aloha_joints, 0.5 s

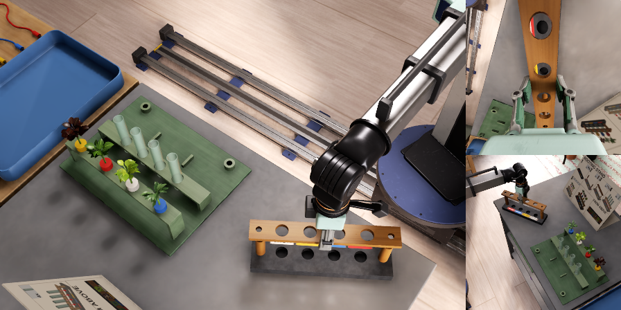R joints -17 90 134 148 0 -90 53, 760 215 134, 0 0 -100, 59 80 0, 43. Torso joints 690. Base. Camera 1137 563 1164, -26 -50 -83, -85 53 -5
[-0.295, 1.573, 0.134, 0.148, -0.003, -1.575, 0.932, 0.44, 0.690, 0.000, 0.000, 0.000]

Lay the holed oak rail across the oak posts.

[-0.295, 1.559, 0.134, 0.148, -0.002, -1.560, 0.933, 0.34, 0.690, 0.000, 0.000, 0.000]
